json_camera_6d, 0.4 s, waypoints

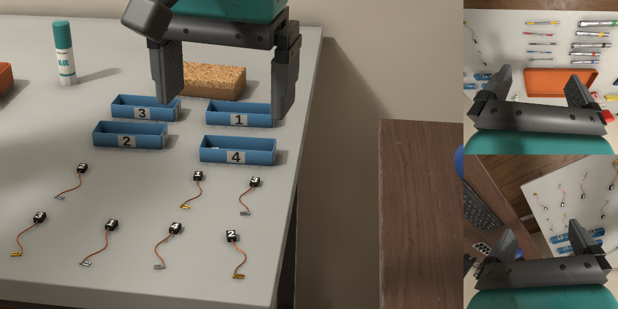R -6 -54 603, 2 87 49, -94 -15 30, 91. L -473 -155 676, 2 87 49, -94 -15 30, 94. Camera 432, -2 -87 -49
{"right": {"position": [-0.006, -0.054, 0.603], "rotation": [-0.337, 0.468, -0.817, -0.941, -0.150, 0.303], "gripper": 0.091}, "left": {"position": [-0.473, -0.155, 0.676], "rotation": [-0.338, 0.468, -0.816, -0.941, -0.150, 0.304], "gripper": 0.094}}

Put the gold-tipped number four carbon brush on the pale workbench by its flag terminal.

{"right": {"position": [0.001, -0.072, 0.670], "rotation": [-0.724, 0.275, -0.632, -0.686, -0.382, 0.619], "gripper": 0.060}, "left": {"position": [-0.473, -0.155, 0.676], "rotation": [-0.338, 0.469, -0.816, -0.941, -0.150, 0.304], "gripper": 0.094}}
